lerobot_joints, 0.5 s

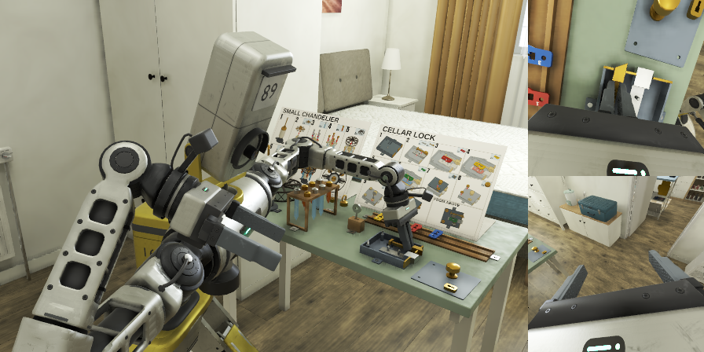R joints 48 87 39 139 -70 100 34, 252 -294 371, 90 13 -42, 24 -95 22, 110. L joints 56 90 -59 105 -89 66 -7, 423 432 25, 33 -13 -93, -38 -92 -1, 7. Torso joints 234. Base. Camera 409 -784 652, -31 89 -34, 95 33 0
{"right_j1.pos": 47.8, "right_j2.pos": 87.4, "right_j3.pos": 39.3, "right_j4.pos": 139.0, "right_j5.pos": -69.8, "right_j6.pos": 100.2, "right_j7.pos": 33.5, "right_grip.pos": 100, "left_j1.pos": 55.5, "left_j2.pos": 89.5, "left_j3.pos": -58.6, "left_j4.pos": 105.5, "left_j5.pos": -88.8, "left_j6.pos": 66.3, "left_j7.pos": -7.2, "left_grip.pos": 7, "t1.pos": 234.1, "forward.pos": 0.0, "left.pos": 0.0, "turn_left.pos": 0.0}

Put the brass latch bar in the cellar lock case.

{"right_j1.pos": 47.8, "right_j2.pos": 87.3, "right_j3.pos": 39.3, "right_j4.pos": 139.0, "right_j5.pos": -69.8, "right_j6.pos": 100.3, "right_j7.pos": 33.5, "right_grip.pos": 100, "left_j1.pos": 55.2, "left_j2.pos": 90.0, "left_j3.pos": -58.8, "left_j4.pos": 106.3, "left_j5.pos": -88.9, "left_j6.pos": 65.7, "left_j7.pos": -6.8, "left_grip.pos": 0, "t1.pos": 234.2, "forward.pos": 0.0, "left.pos": 0.0, "turn_left.pos": 0.0}
